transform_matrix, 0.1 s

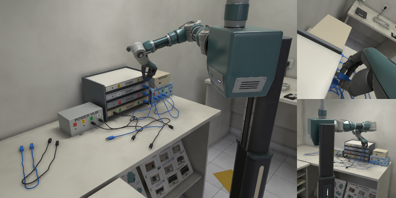R 290 -598 206, 11 -17 -98, -80 -60 1, 10, tips 15 34 124, 24 58 125, 6 59 124, -10 43 56, -22 42 51. Base. Camera 427 785 639, -10 -92 -38, -99 11 -1
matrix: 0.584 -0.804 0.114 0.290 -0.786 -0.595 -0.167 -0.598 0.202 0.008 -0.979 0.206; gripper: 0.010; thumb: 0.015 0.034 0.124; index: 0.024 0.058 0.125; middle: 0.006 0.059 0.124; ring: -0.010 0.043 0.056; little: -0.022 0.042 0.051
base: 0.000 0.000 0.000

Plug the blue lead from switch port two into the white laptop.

matrix: 0.584 -0.803 0.115 0.292 -0.786 -0.595 -0.168 -0.600 0.204 0.008 -0.979 0.206; gripper: 0.000; thumb: 0.017 0.051 0.118; index: 0.022 0.050 0.122; middle: 0.006 0.051 0.121; ring: -0.010 0.042 0.056; little: -0.021 0.042 0.051
